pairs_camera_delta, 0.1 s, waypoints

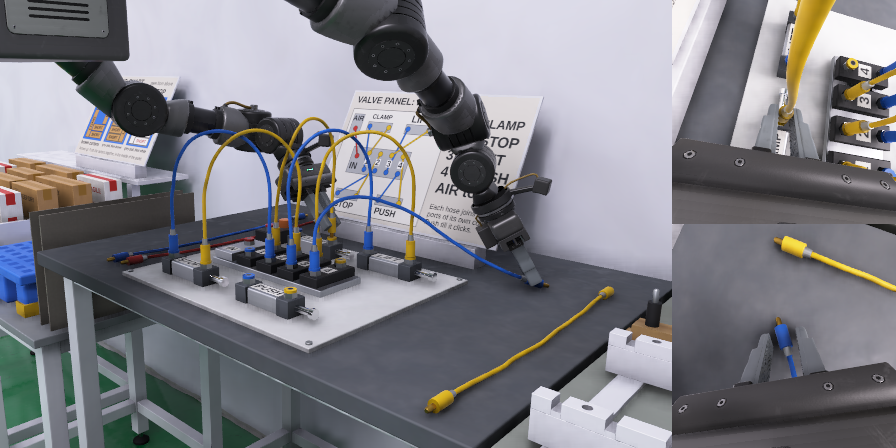R 330 84 1072, 50 85 16, -9 23 -97, 30. L -12 -3 1208, 49 83 -26, -68 17 -71, 15. Camera 345, 1 -97 -23

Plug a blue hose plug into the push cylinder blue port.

R: position x=+4 y=+9 z=+2 rotation rx=+0.1 ry=-0.2 rz=+0.0 | L: position x=+0 y=+2 z=+1 rotation rx=+0.4 ry=-0.2 rz=+0.1 grip=-15
